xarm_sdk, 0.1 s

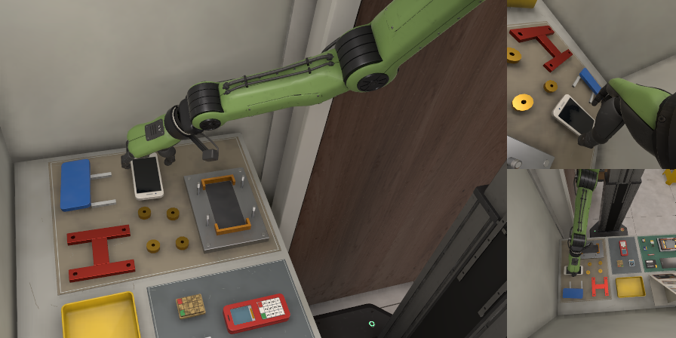R 532 -386 875, 0 -32 -95, 100 -5 1, 45, tips 15 6 125, 15 88 126, 6 44 74, -10 40 66. Base. Camera 619 355 1706, -27 -61 -74, -95 28 11
arm.set_servo_cartesian([532.2, -386.3, 874.9, 179.3, 18.6, 86.8])
arm.set_gripper_position(399)
arm.move_thumb(14.8, 5.9, 124.7)
arm.move_index(14.8, 88.1, 125.5)
arm.move_middle(6.0, 43.8, 74.4)
arm.move_ring(-10.1, 40.3, 65.9)
base.move(0.0, 0.0, 0.0)

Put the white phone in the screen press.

arm.set_servo_cartesian([534.1, -388.8, 867.0, 179.3, 18.6, 87.3])
arm.set_gripper_position(402)
arm.move_thumb(15.3, 5.6, 124.9)
arm.move_index(15.4, 88.4, 125.7)
arm.move_middle(6.0, 43.8, 74.5)
arm.move_ring(-10.1, 39.9, 66.5)
